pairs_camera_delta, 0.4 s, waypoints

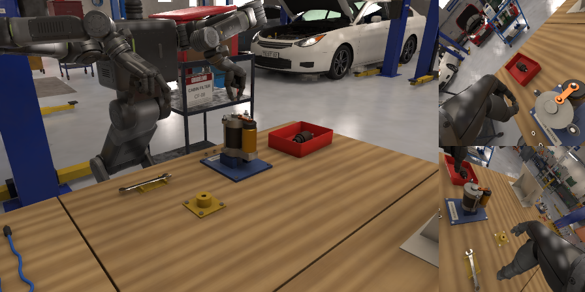R -194 -122 893, 2 92 39, 97 7 -22, 92, tips 15 -7 124, 24 100 125, 6 100 125, -10 40 66, -22 39 59. L 55 -174 1140, 2 92 39, -89 20 -42, 1, tips 15 -35 124, 16 -58 126, 7 -45 63, -10 -43 56, -22 -42 51. Base. Camera 1312, -2 -92 -39

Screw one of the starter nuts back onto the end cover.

R: position x=+0 y=-1 z=+1 rotation rx=-0.1 ry=-0.4 rz=-0.2 thumb thumb_x=+0 thumb_y=+0 thumb_z=+0 index index_x=+0 index_y=+0 index_z=+0 middle middle_x=+0 middle_y=+0 middle_z=+0 ring ring_x=+0 ring_y=+0 ring_z=+0 little little_x=+0 little_y=+0 little_z=+0 | L: position x=+32 y=+22 z=-36 rotation rx=-0.8 ry=-23.4 rz=-9.9 grip=-1 thumb thumb_x=+1 thumb_y=-13 thumb_z=-4 index index_x=+2 index_y=+14 index_z=-6 middle middle_x=+0 middle_y=+0 middle_z=+0 ring ring_x=+0 ring_y=+0 ring_z=+0 little little_x=+1 little_y=+1 little_z=+0 | base forward=+0 left=+0 turn_left=+0.0
